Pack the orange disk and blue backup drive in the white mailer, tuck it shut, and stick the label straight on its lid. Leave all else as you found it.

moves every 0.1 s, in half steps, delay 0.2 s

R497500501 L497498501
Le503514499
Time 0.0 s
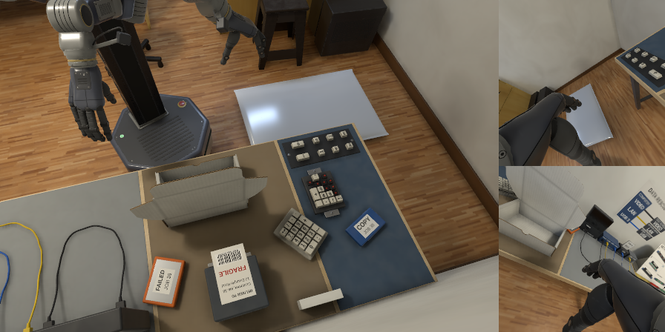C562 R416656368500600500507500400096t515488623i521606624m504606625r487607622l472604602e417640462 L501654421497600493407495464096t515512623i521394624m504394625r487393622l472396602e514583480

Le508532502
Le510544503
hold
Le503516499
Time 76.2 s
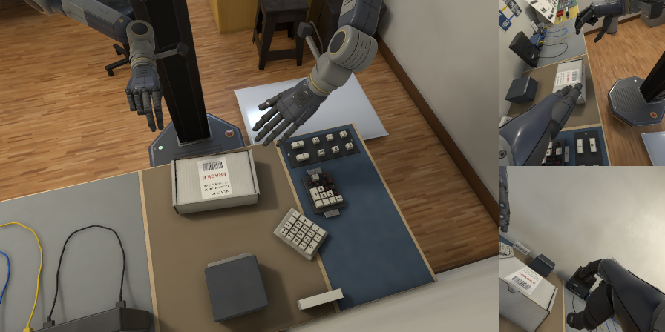C562 R449651360511571430517430431070t515504624i524589626m507589626r490540566l478540559e367623447 L531651368509594534582474552030t556396574i527357597m504347602r482355596l460378585e573566428

hold
hold
hold
hold
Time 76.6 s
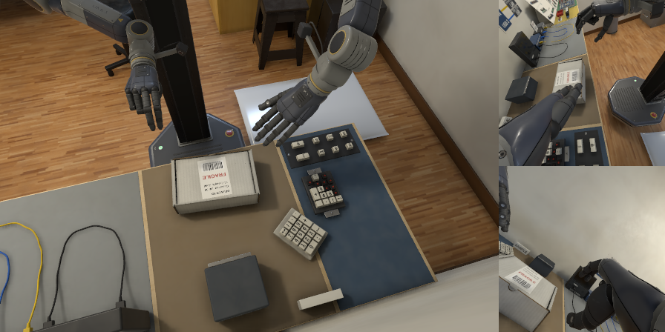C562 R448651361511571430517430431070t515504624i524589626m507589626r490540566l478540559e367622447 L531651368509594534582474552030t556396574i527357597m504347602r482355597l460378585e573566428

hold
hold
hold
hold
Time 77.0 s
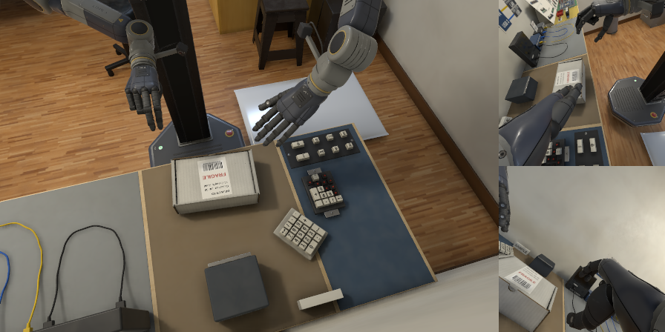C562 R448651361511571430517430431070t515504624i524589626m507589626r490540566l478540559e367622447 L531652368509594534582474552030t556396574i527357597m504347602r482355597l460378585e573566428

hold
hold
hold
hold
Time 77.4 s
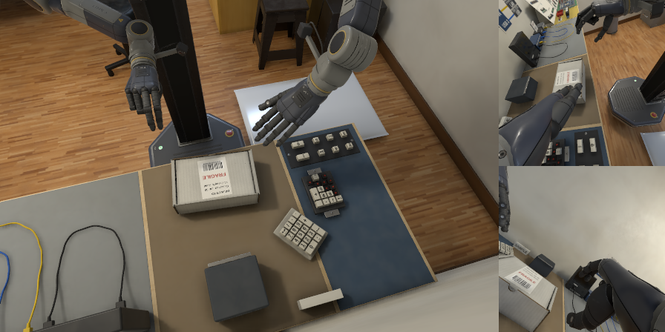C562 R448651361511571430517430431070t515504624i524589626m507589626r490540566l478540559e367622447 L531652368509594534582474552030t556396574i527357597m504347602r482355597l460378585e573566428

done
